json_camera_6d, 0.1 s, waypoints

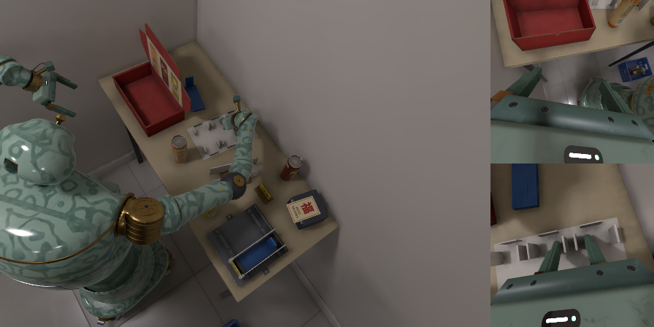R -78 -192 1440, -40 -15 90, 86 -40 32, 45. L -616 -227 1172, 51 27 82, 16 90 -39, 110. Base. Camera 1250, 14 -41 -90
{"right": {"position": [-0.078, -0.192, 1.440], "rotation": [-0.313, -0.904, -0.292, 0.861, -0.400, 0.315], "gripper": 0.045}, "left": {"position": [-0.616, -0.227, 1.172], "rotation": [0.847, -0.334, -0.413, 0.165, 0.904, -0.394], "gripper": 0.110}, "base": [0.000, 0.000, 0.000]}

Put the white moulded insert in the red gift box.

{"right": {"position": [-0.078, -0.192, 1.440], "rotation": [-0.308, -0.904, -0.298, 0.862, -0.397, 0.315], "gripper": 0.037}, "left": {"position": [-0.616, -0.226, 1.171], "rotation": [0.843, -0.344, -0.413, 0.169, 0.899, -0.404], "gripper": 0.110}, "base": [0.000, 0.001, -0.001]}
